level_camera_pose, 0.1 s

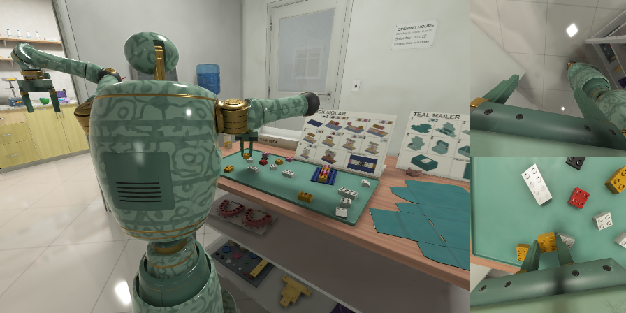R 51 370 1046, 0 100 0, 99 0 -15, 30. L -814 119 950, 0 100 0, 100 0 -7, 110. Base. Camera 453, -1 34 94, 100 2 0
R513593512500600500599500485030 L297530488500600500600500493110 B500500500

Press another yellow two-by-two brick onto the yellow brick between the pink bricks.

R526591509500600500598500481000 L297530487500600500600500493110
